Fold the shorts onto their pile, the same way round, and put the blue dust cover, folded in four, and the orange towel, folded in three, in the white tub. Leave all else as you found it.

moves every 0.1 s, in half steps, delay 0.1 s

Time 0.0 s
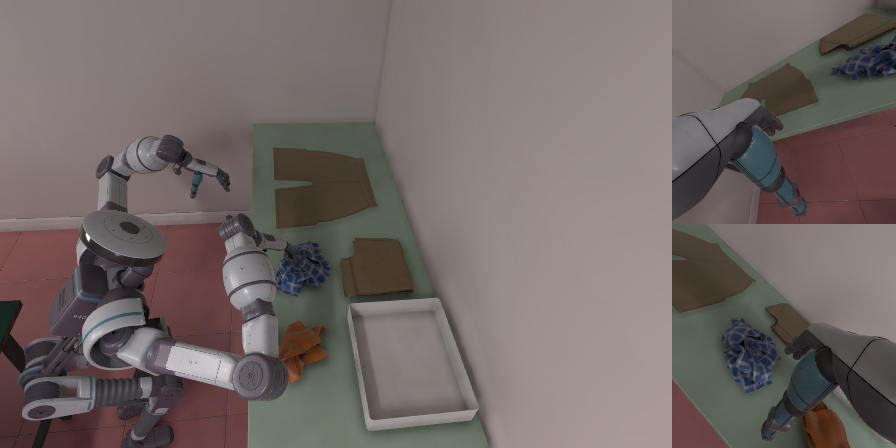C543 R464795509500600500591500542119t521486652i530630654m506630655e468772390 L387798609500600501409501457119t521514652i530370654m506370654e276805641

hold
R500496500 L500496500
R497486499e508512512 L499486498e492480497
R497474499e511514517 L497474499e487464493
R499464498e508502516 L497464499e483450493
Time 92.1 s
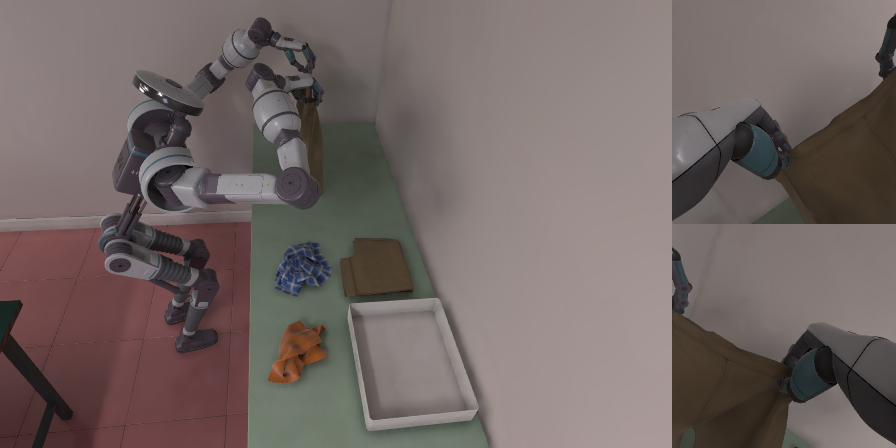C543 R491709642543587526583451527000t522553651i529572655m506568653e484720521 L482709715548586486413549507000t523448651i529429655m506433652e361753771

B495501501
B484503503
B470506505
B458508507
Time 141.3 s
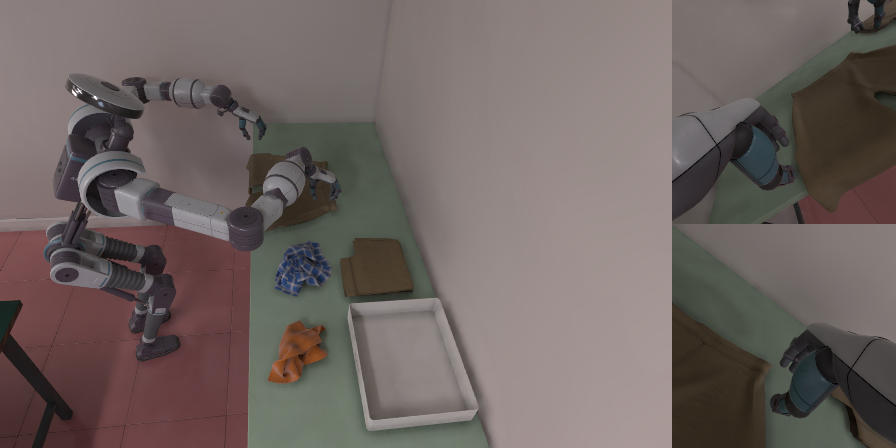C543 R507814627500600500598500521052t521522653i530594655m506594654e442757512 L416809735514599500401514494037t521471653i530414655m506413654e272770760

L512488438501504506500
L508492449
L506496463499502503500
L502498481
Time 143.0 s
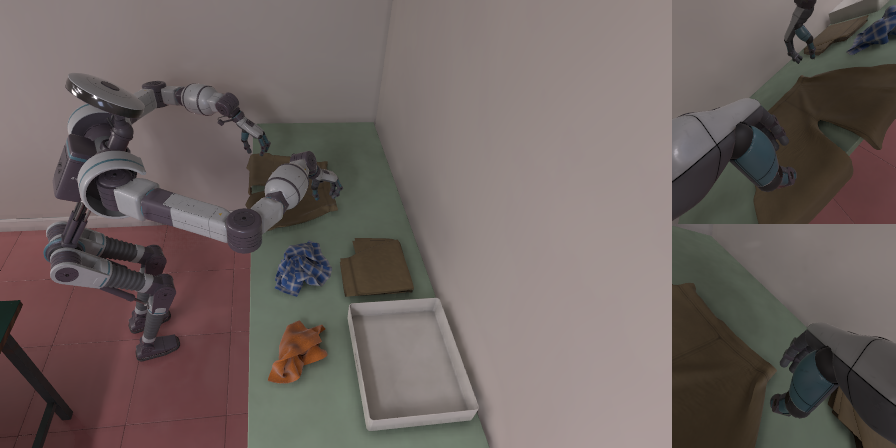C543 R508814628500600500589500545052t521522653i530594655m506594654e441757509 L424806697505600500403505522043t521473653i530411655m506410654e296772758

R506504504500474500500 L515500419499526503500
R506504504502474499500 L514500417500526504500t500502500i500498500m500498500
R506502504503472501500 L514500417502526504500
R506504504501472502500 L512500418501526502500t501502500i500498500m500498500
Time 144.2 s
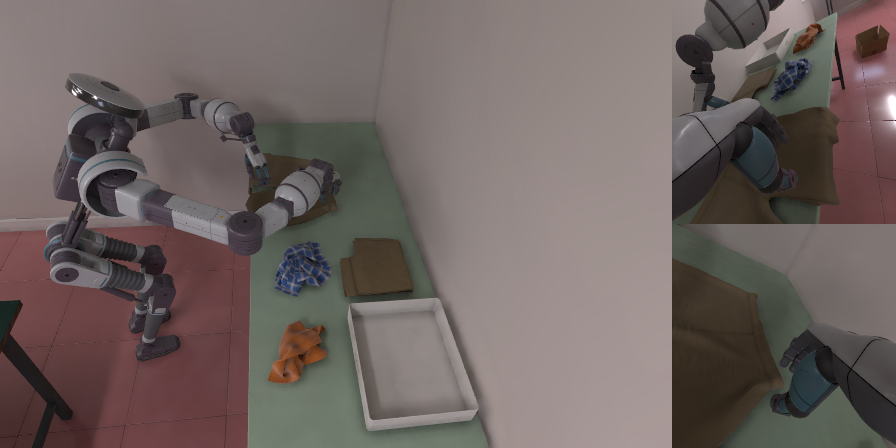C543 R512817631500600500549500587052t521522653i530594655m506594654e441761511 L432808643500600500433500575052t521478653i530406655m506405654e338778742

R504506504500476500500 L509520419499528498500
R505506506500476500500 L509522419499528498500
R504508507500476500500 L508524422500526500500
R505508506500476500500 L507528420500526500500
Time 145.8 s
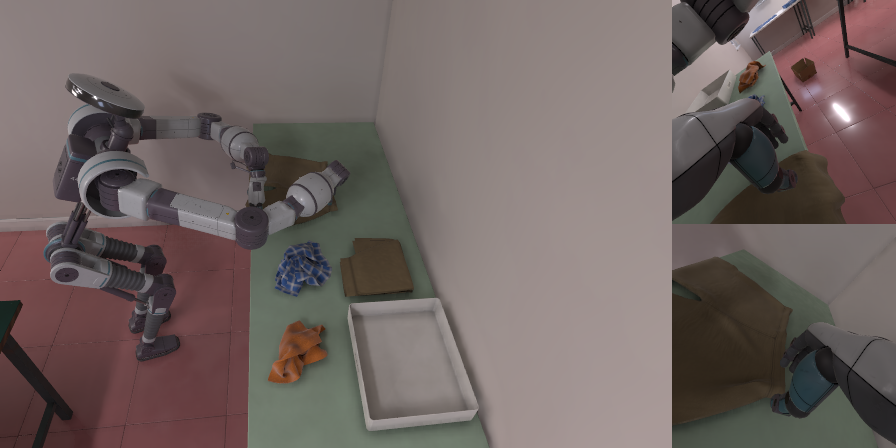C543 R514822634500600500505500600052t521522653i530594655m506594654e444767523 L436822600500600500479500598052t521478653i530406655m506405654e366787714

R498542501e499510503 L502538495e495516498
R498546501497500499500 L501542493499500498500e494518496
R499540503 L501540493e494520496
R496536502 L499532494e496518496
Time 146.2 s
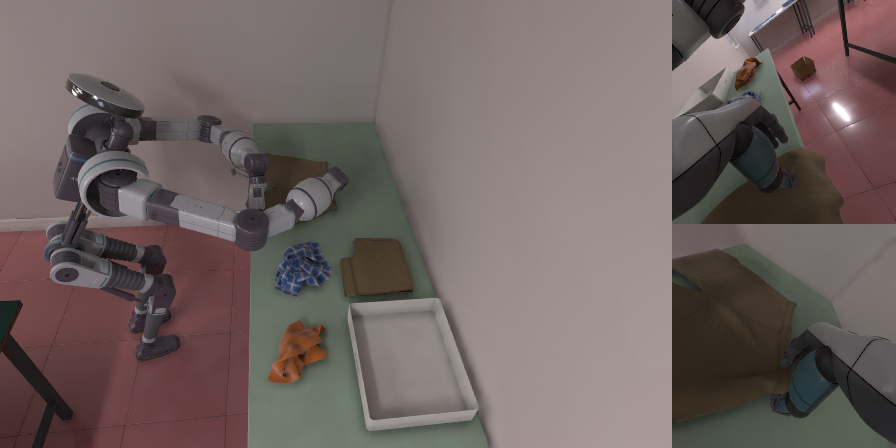C543 R514830634500600500505500600052t521522653i530594655m506594654e444770524 L436830599500600500479500598052t521478653i530406655m506405654e365791714

R498526501 L500522496e496512497
R500512500 L498512496e497506499
hold
L500500500
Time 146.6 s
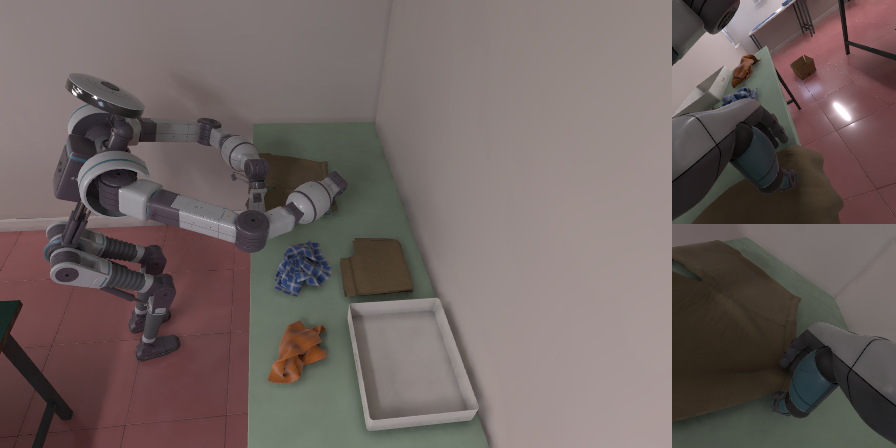C543 R514836635500600499505501600052t521522653i530594655m506594654e443772524 L436835598500600500479500598052t521478653i530406655m506405654e365794713

hold
hold
R500502500 L500502500
R500504500 L500504500
R500506500 L500506500
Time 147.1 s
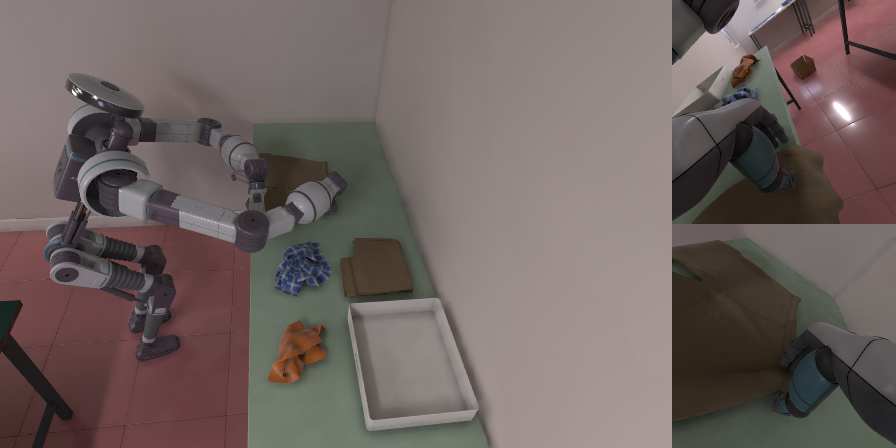C543 R514836635500600499505501600052t521522653i530594655m506594654e443772524 L436835598500600500479500598052t521478653i530406655m506405654e365794713

R500506500 L500506500
R500508500 L500506500
R500508500 L500506500
R500508500 L500506500
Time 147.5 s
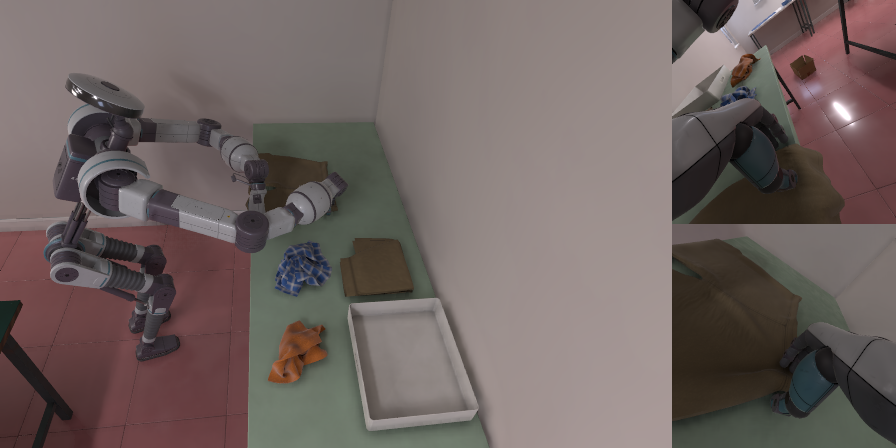C543 R514837635500600499505501600052t521522653i530594654m506594654e443773525 L436836598500600500479500598052t521478653i530406655m506405654e365794713

hold
L500506500498500501500
Ri500501500
R500508500
hold
Rm499501501 Lt501501500
hold
Rt500502500i500500501m500500501 Lt501499500i500502500m500502500
Rt500503500i500499500 L501506502t501498500m500501500
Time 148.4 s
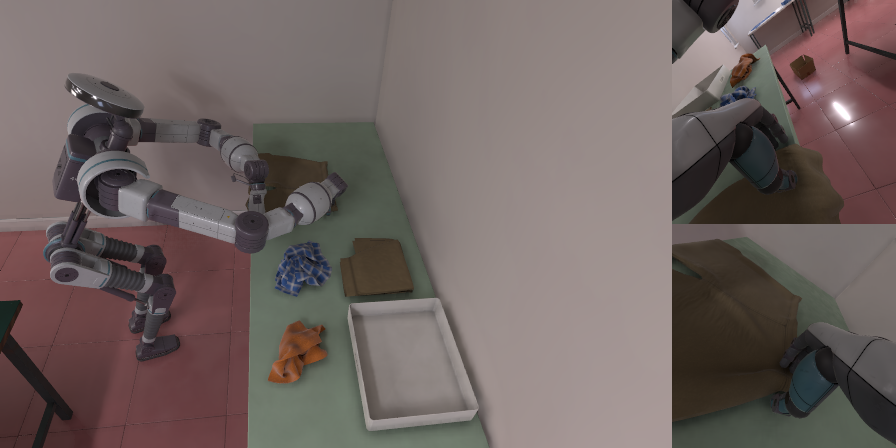C543 R514837635500600500505500600051t521522653i530593654m505593654e443773524 L436836598500600500479500598053t521478653i530406655m506405654e365794712

Rt500507500i500496500m500498500 L500506504t501493499i500505499m500502499
R501510502t500502500i500497500m500497500 Lt500498500i500503500m500503500
Rt500502500i500498500m500499500 L499504503t500497500i500504500m500504500
Rt500509498i500494499m500496499 L499504503t500497501m500504501
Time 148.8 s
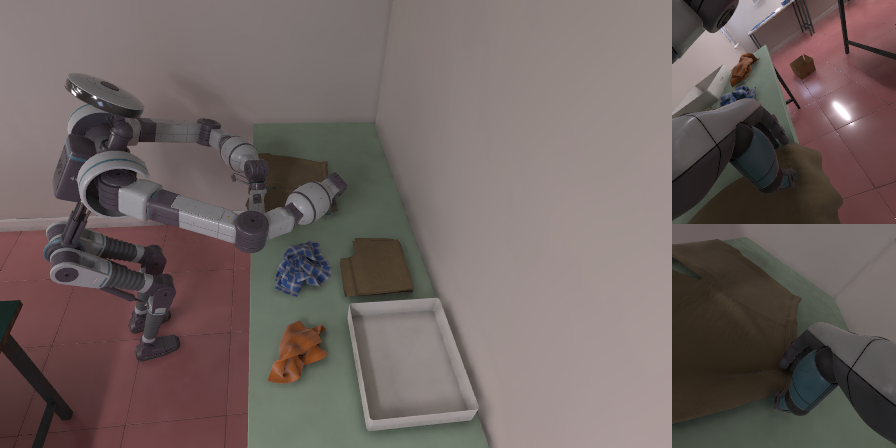C543 R514837635500600500505500600044t522526653i530590654m506591654e443773525 L435836599500600500479500598046t521476653i530410654m506409654e364794713

R502508499t500502500i500498500m500498500 Lt501497501i500504500m500505500
Rt500502500i500496500m500496500 L500506504t501496500i500504500m500505500
R500508500t500501501i500497501m500496501 L500506504t501495500i500504500m500505500
Ri500496500 L500506504t501495500i500504500
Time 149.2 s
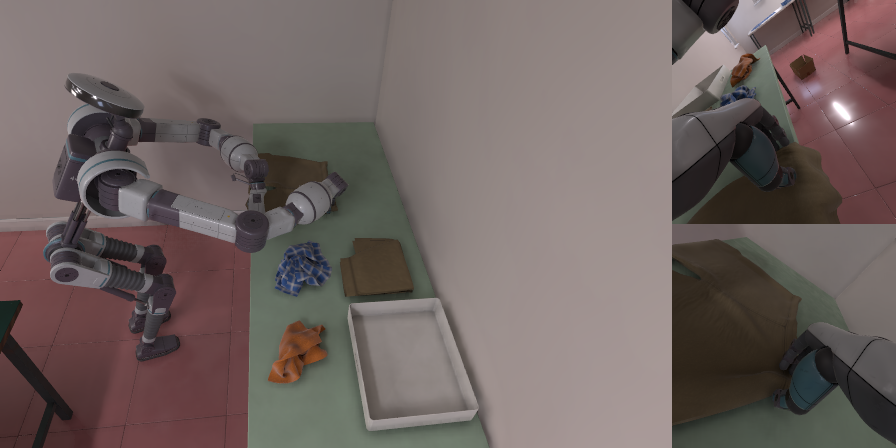C543 R514837636500600500505500600037t522530653i530588654m506588654e443773525 L435836599500600500479500598038t521473653i530415655m506415654e364794713

R502510499t500503500i500495500m500496500 Li500504500m500504500
R502510499t500504500i500494500m500495500 L499506503t501495500
Rm500495500 L499506503t500494500i500504500m500504500
R501510497t500503500i500494500m500495500 L500506504t501494500i500504500m500504500
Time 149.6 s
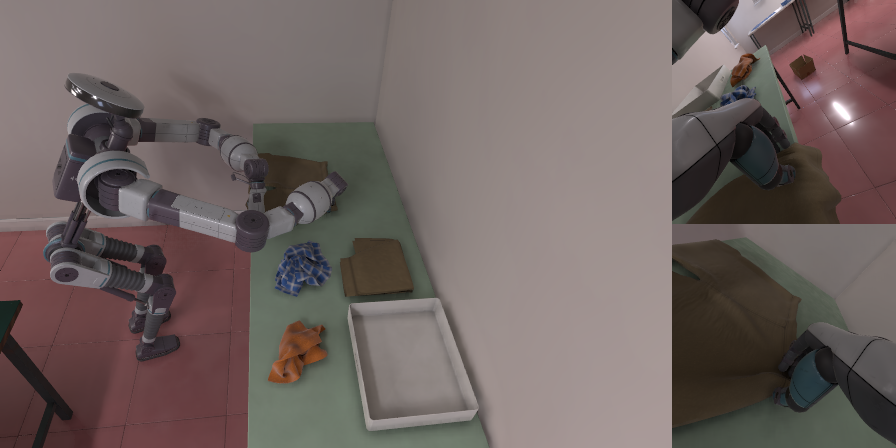C543 R514837636500600500505500600029t522534653i530584655m506583654e443773526 L435836600500600500479500598030t521470653i530419655m506419655e363794714

R501510497t499503500i500493499m500495500 Lt501494500i500505500m500504500
R501510497t499504500i500493499m500495500 L501506502t501493500m500504500
R501510497t500504500i500493499m500495500 L501506502t501493500i500504500m500504500
R502510499t500504500i500494500m500495500 L500508504t501492498i500505499m500503499
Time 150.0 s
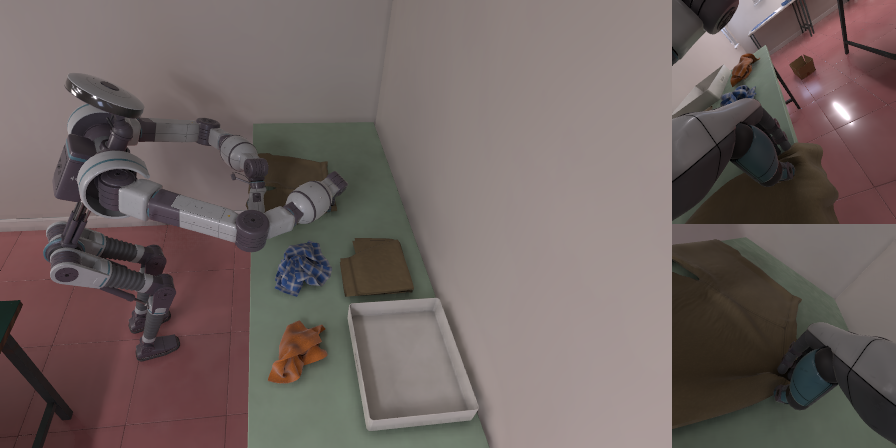C543 R514837637500600500505500600019t521538653i530578655m506577655e443773526 L435836601500600500479500598021t521465654i530424655m506424655e363794714

Rt500504500i500495500m500495500 Lt502482495i500511497m500506498
R501510497t500504500i500494500m500496500 L501506502t503475492i500516495m501508497
R501510497t500505500i500494500m500495500 L501504502t502478492i499513495m501507497
R501510497t500505500i500493500m500494500 L501504502t502481493m500506497
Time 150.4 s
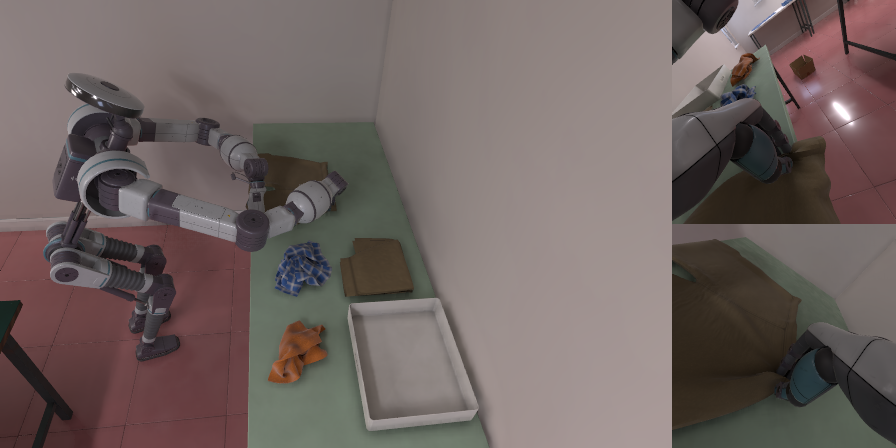C543 R514837637500600500505500600010t522542653i530573655m506572655e444773526 L435837601500600500479500598003t522454651i530431653m506429653e362795715

R502510499t500505500i500492499m500494500 L502506504i499512495m500506498
Rt500506500i500491499m500494500 L502506504i500513495
R501510497t499506499i500491498m500494499 Lt503482494
Ri500497499m500494499 Li500514495m500506498
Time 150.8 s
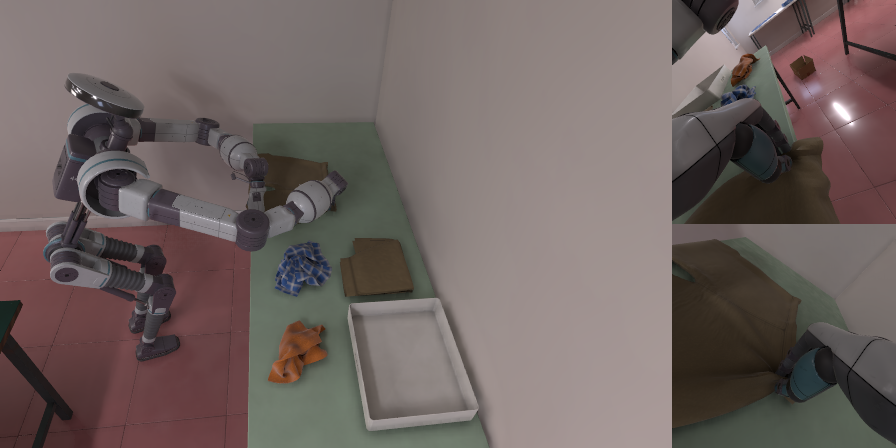C543 R514837637500600500505500600001t522545654i530567656m506566655e444773527 L435837602500600500479500598002t521453651i529431654m506430653e362795715

Rt501513496i499489496m501495498 L501508502
Rt502522492i499484494m501493496 Lt502481493i500515494m500507497
Rt503529489i499479492m501491495
hold
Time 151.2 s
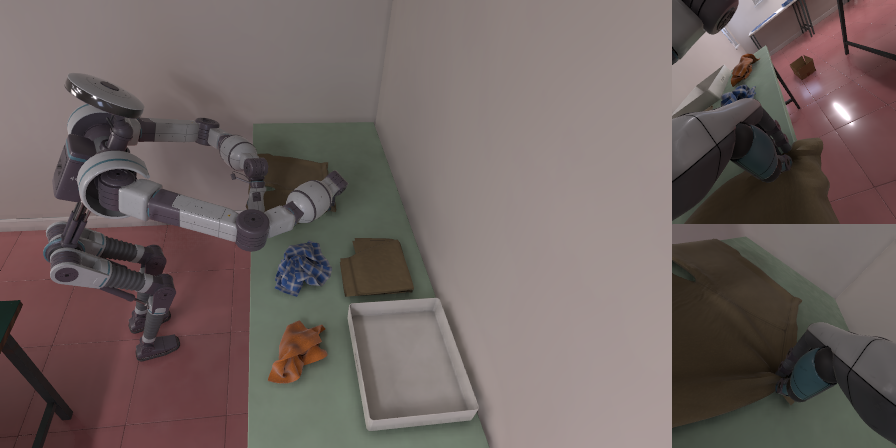C543 R514837637500600500505500600000t521546654i530565655m506563655e444773527 L435837602500600500479500598002t521453651i530430654m506431653e362795715

Ri497482492
L503506501
L503506501
Ri501481492 Li499514495
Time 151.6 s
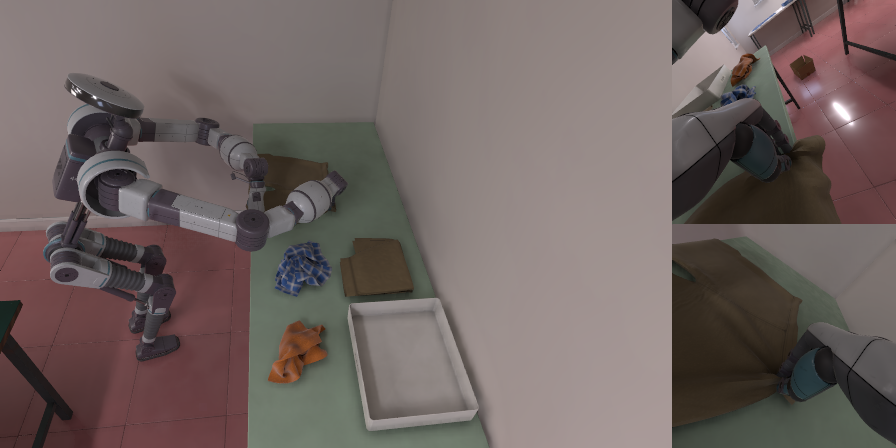C543 R514837637500600500505500600000t519547654i527564655m506563654e444773527 L435837602500600500479500598000t520452651i530432654m506431653e362795715

R502506499 L501504502
R501500502 L501494506
R500494504 L501482511t504481493i499514494
R497484508 L501468515m501507497
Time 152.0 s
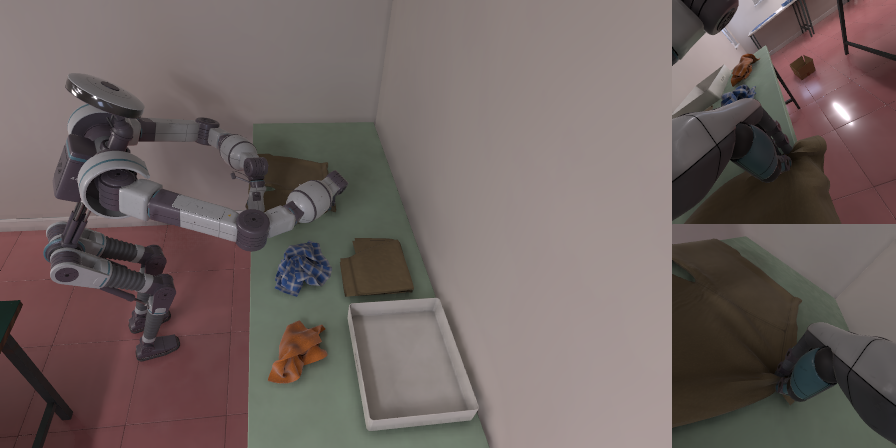C543 R514837637500600499505501600000t521547654i532563655m506563654e444773527 L435836602500600500479500598000t520453651i531432654m506431653e362795715

R497474513 L498456519
R498466514502498499500 L496448524
R497466517 L496448529
R498468519 L497448530
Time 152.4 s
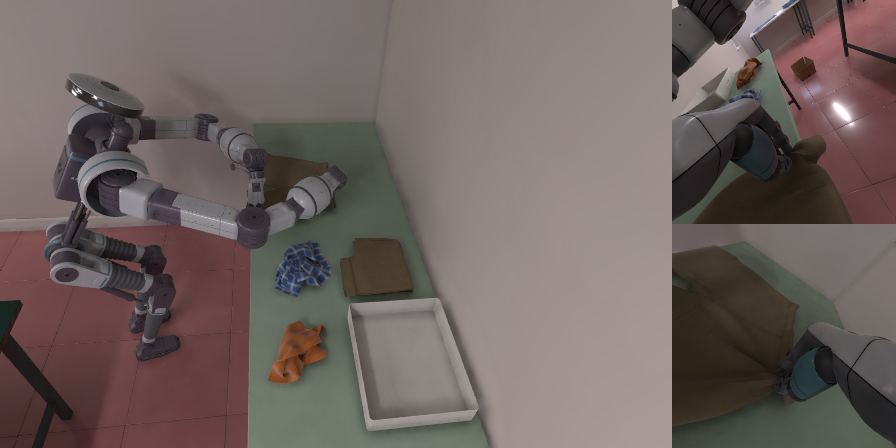C543 R514831640500600500505500600000t521547654i532563655m506563654e444771528 L434826607500600500479500598000t521453651i531433654m506431653e361791718

R499470521 L496450533t503480493e490470525
R499470521 L496452536498500501500e488470526
R496470522 L496450538
R496470524e505480518 L496454540498500501500
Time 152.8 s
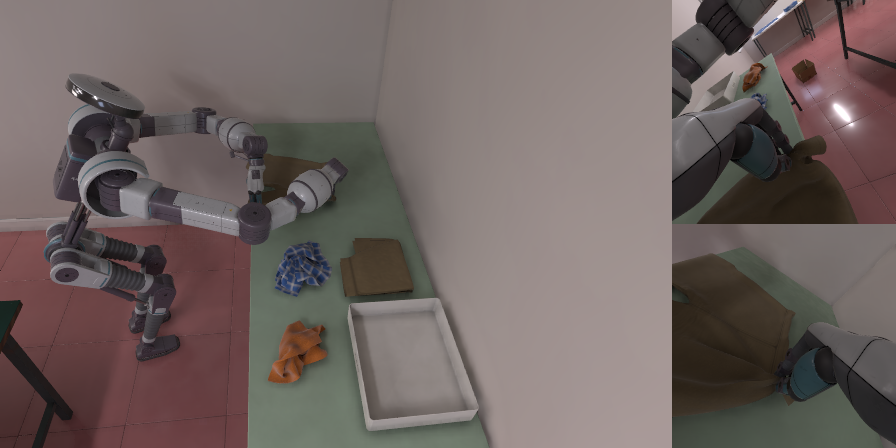C543 R513825644500600500505500600000t521547654i532563655m506563654e445769531 L433815614501600499479501598000t520452652i531433654m506431653e359785724

R497472526 L495456543498500501500i498514494
R497472526 L496458545
R496478527 L496460545498500501500
R496478529 L496462547497500499500m500507497
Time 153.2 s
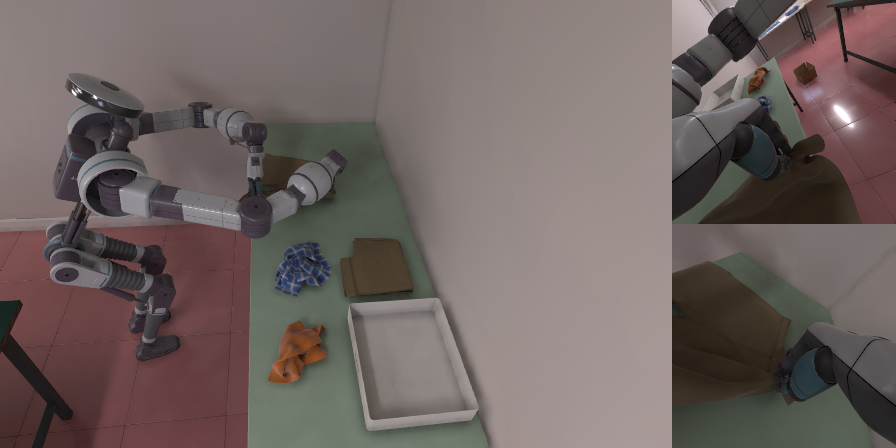C543 R512819650500600500505500600000t521547654i532563655m506563654e446765535 L432806624501600498479503598000t520452652i529432654m506431653e355780729

R496478529 L496464549
R496476529 L494466550497500499500
R496478531 L493468553
R495480534 L494470555498500501500e472484525
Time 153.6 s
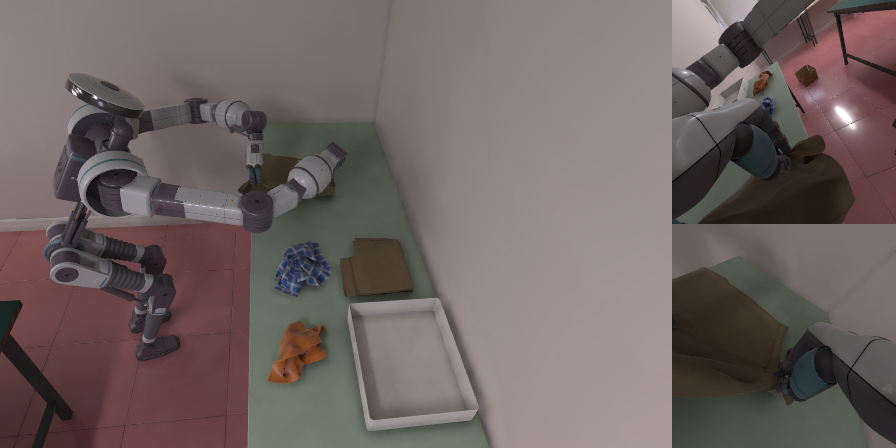C543 R512814656500600500505500600000t521547654i532563655m506563654e447763540 L431798634501600495479505598000t520453652i529432654m506432654e349778734

R496484533 L495472556498500501500e471484526
R496484533 L495476556496500500500e470490524
R495486534e501486529 L493478557
R495486534e501484529 L493480557497500499500
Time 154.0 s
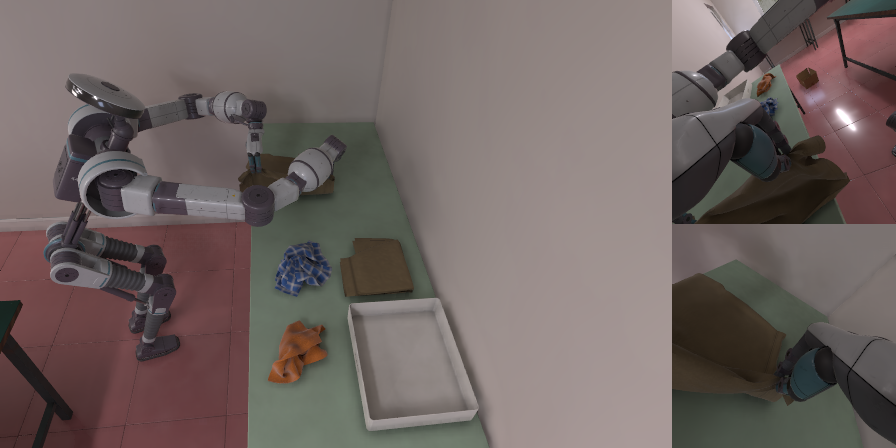C543 R511810664500600500504500600000t521547654i532563655m506563654e447762547 L430792646502600493479507597000t520453652i529432654m506432654e343775740

R496488536 L493482557497500499500
R495494534 L492488560496500500500
R496492536 L495490561496500500500
R496494536 L493494562496500500500
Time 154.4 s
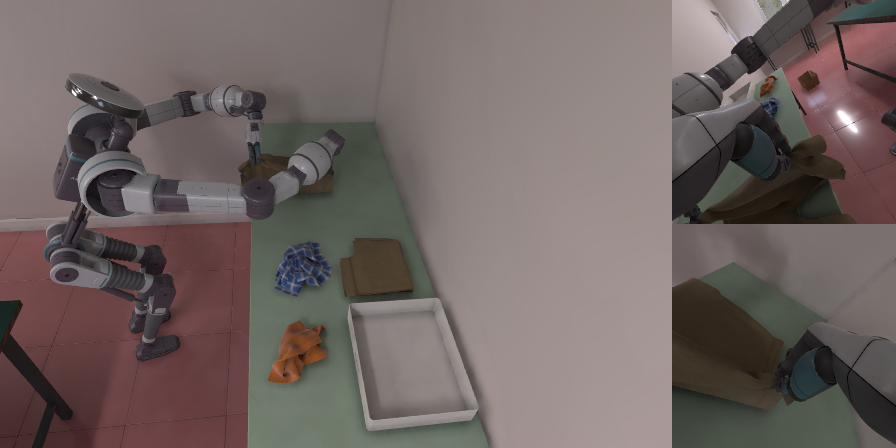C543 R510808671500600500505500600000t521547654i532563655m506563654e447760553 L428788659502599490479510597000t520453652i529432654m506432654e336775744

R495496538 L493496562497500499500
R496498536 L493498562496500500500
R496500536 L494500559496500500500e468498516
R498502532 L494504555497500499500
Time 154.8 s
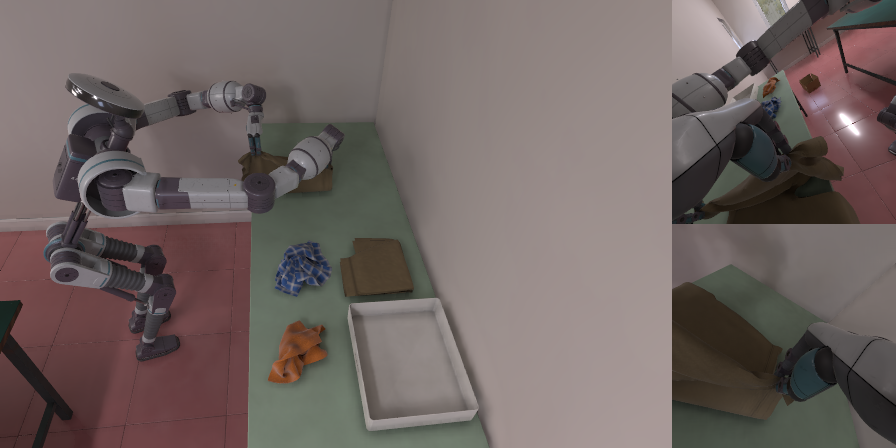C543 R509807679500600500504500600000t521547654i532563655m506563654e447759561 L426788672503599486479514597000t520453652i529432654m506432654e329776747

R496502529 L495504547497500499500
R497500521 L496504536
R496500515e498494514 L496504524498500501500
Re500490504 L499502512
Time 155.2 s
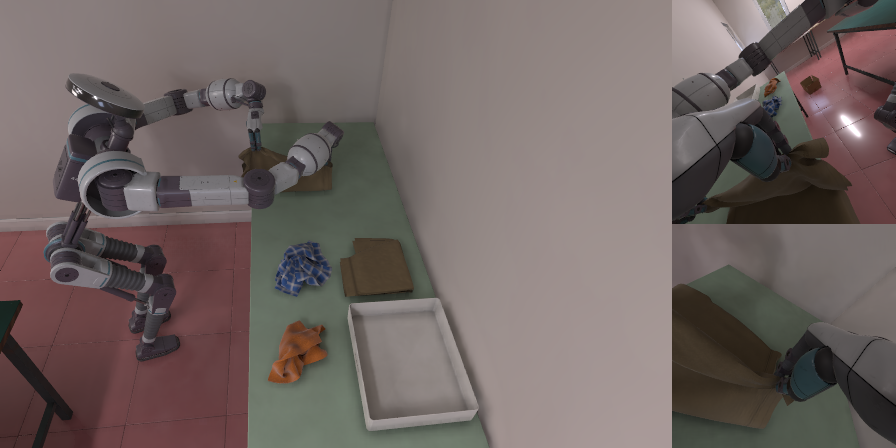C543 R508808685500600500504500600000t521547654i532563655m506563654e446759567 L425789681503599484479516596000t520453652i529432654m506432654e323776750

hold
hold
hold
hold
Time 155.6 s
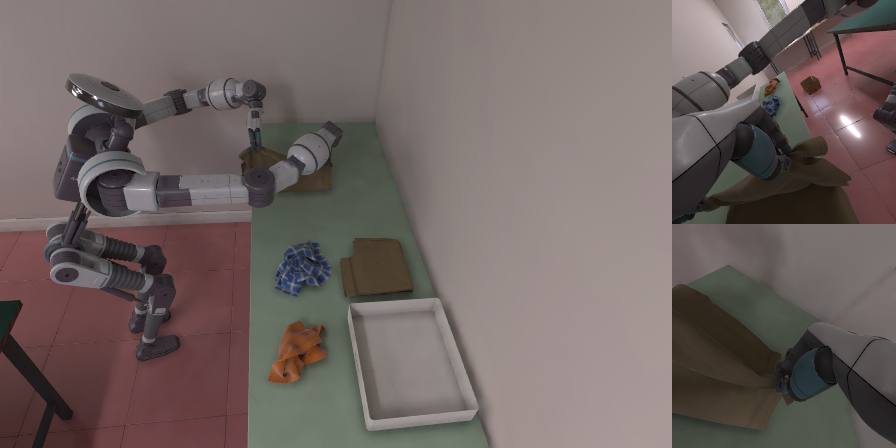C543 R508807685500600500505500600000t521547654i532563655m506563654e446758568 L425789682503599484479516596000t520452652i529432654m506432654e323777750

hold
hold
L500500500499500498500
hold
hold
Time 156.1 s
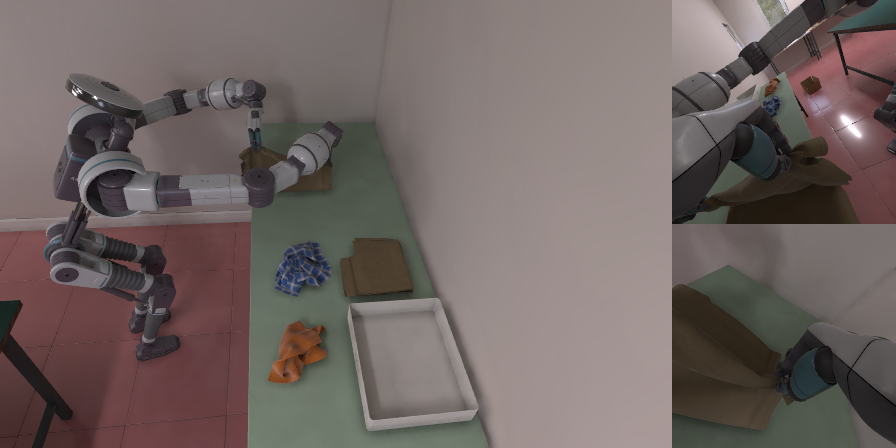C543 R508808685500600500505500600000t521547654i532563655m506563654e446758568 L425789682504599484479517596000t520452652i529432654m506432654e322777750

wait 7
R499500507 L498500510
R498500514 L495502521
R497502521 L495506534497500499500
R496504527 L495510543495500498500
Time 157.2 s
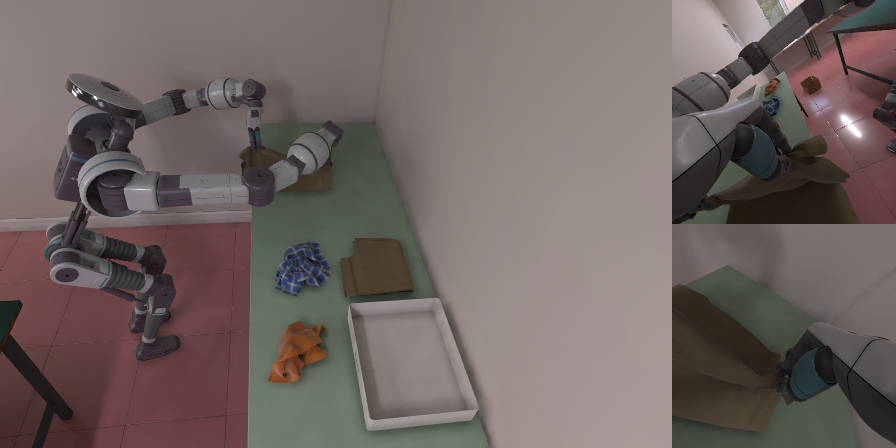C543 R508808687500600500505500600000t521547654i532563655m506563654e446758569 L425789685504599483479517596000t520452652i529432654m506432654e321777750

R496506531500502500500 L494512550495500498500
R496508531 L493516553495500498500e473504509
R496508531 L493518553495500498500
R497512530 L492522551495500498500
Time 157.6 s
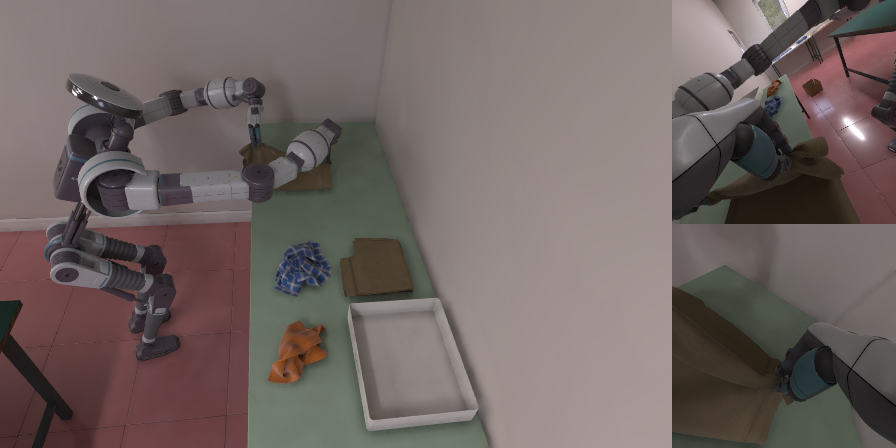C543 R507809694500600500505500600000t521547654i532563655m506563654e444759576 L424792696505598479480522596000t519452652i529432654m506432654e316779752

R496514531 L493526553495498498500
R495518530 L494530550493498499500
R496516529 L496530549493500499500
R498518528 L495534547496500500500e485508501
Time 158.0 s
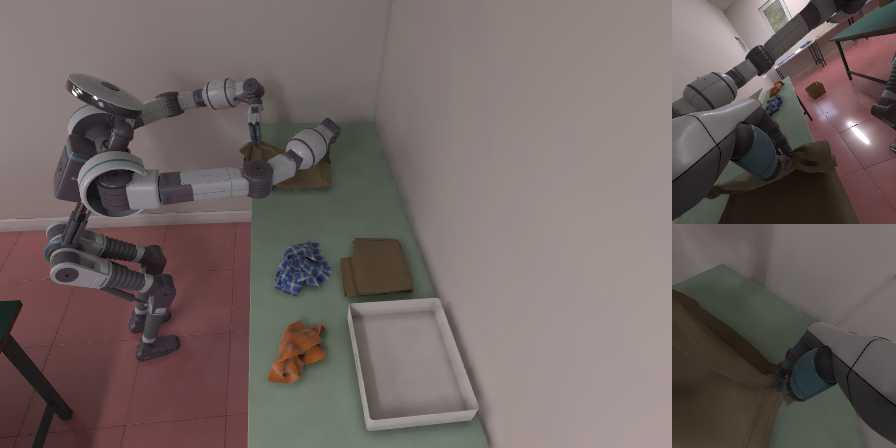C543 R506813700500600500505500600000t521547654i532563655m506563654e442760583 L422798707507596474480527594000t519452652i529432654m506432654e311782753

R497520526 L494534546495500498500e485508501
R496522527 L493536544495500498500e487512500
R495524525 L495540543493500499500e490516498
R496524524 L496540542493500499500
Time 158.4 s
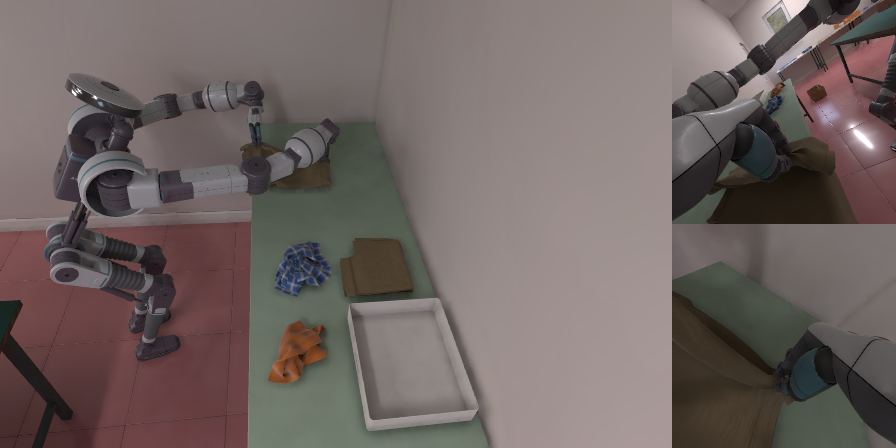C543 R505817706500600500505500600000t521547654i532563655m506563654e439762590 L421806716507595469480531593000t519452652i529432654m506432654e308784753

R498524523 L495544538493500499500
R499526521 L496546536495500498500
R497526521 L496544536495500498500
R498528519 L495546534493500499500
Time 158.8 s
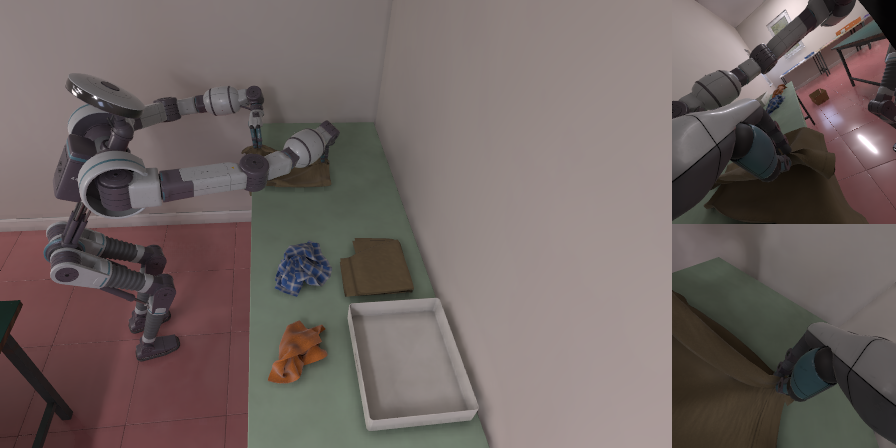C543 R505823711500600500505500600000t521547654i532563655m506563654e436764598 L420815725508593464480537591000t519452652i529432654m506432654e307789752

R498528519 L496548531492500497500e497516495
R499530516 L496550529492500497500e499516494
R496528515 L496546524493500499500e504518491
R499524512 L498542519493500499500e506518490
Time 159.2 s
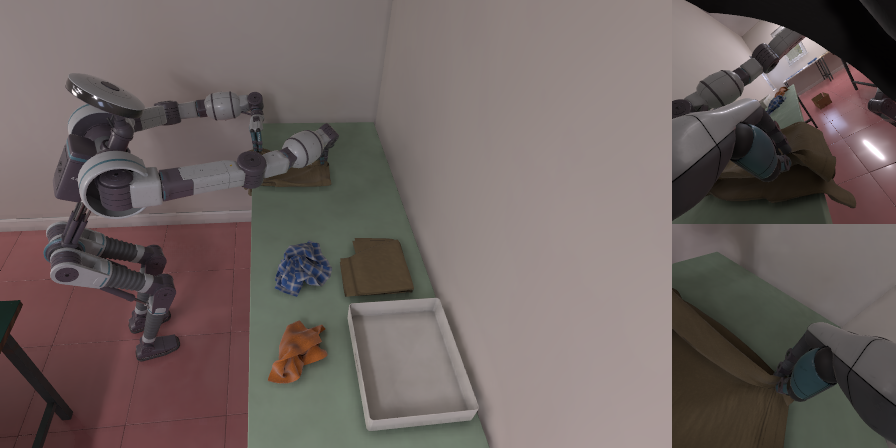C543 R505829714500600500505500600000t521547654i532563655m506563654e432766605 L419825731510590458481543588000t519452652i529433654m506431654e307793750

R500518509 L500534513495500498500e504514494
R498514505 L498524510
R499508503 L498512505
L499502503500500500500
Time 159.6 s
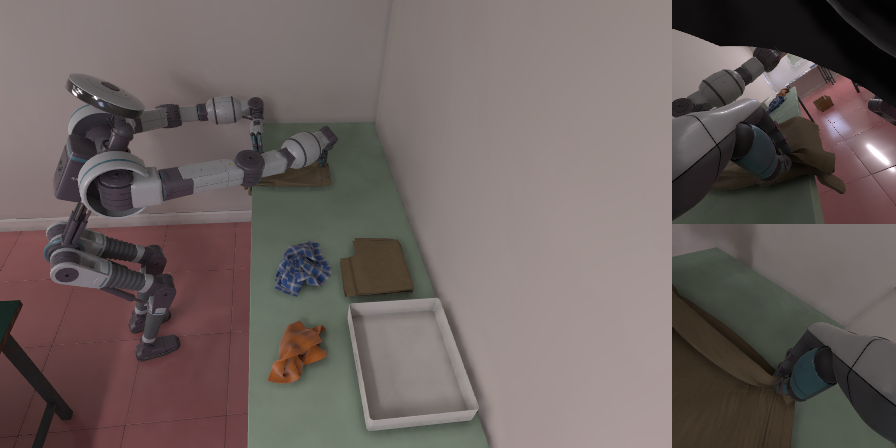C543 R504833716500600500505500600000t521547654i532563655m506563654e429768610 L419832734510589455482546587000t519452652i529433654m506431654e308796749

hold
L500500500
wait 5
Ri496483493 L500500500i500514495
Rt503521493i497488495m500495497 Lt504486496i501509497m500504498
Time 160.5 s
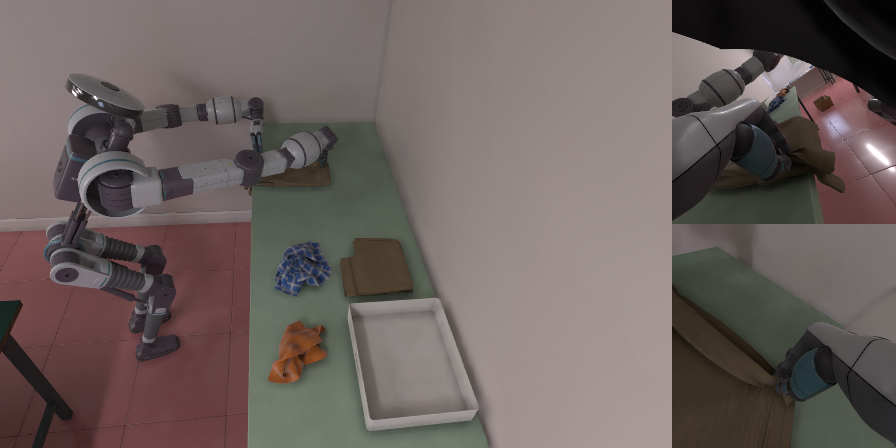C543 R504833716500600500505500600000t521547654i532563655m506563654e429768610 L419832734510589455482547587000t519452652i529433654m506431654e308796749

Rt502508497i499500498m500502499 L501500497t503497500i501500500m500499500
Rt503504499i502505501m500502500 Lt502503501i500495500m500496500
Rt502499499i500507500m500505500 L501500497t501508501i500491500m500493500
Rt502500500i500502499 L501500497t501505501i500495501m500497501
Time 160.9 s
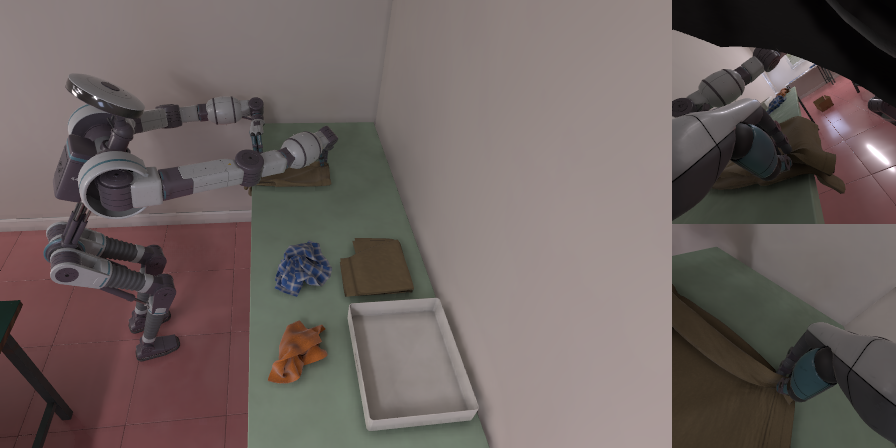C543 R504833716500600500505500600000t520548653i530567655m506566654e429768610 L419832733510589455482547587003t521453652i530431654m506429654e308796749

Rt501496500i500504498m501506500 Lt500505501i500496501m500497501
Rt501498500i500501499m500503500 L501500497t500502500m500498500
Rt500495500i500504500m500504500 Lt500505500i500495500m500495500
Rt500493500i500506501m500506500 L499500498t500505500m500495500
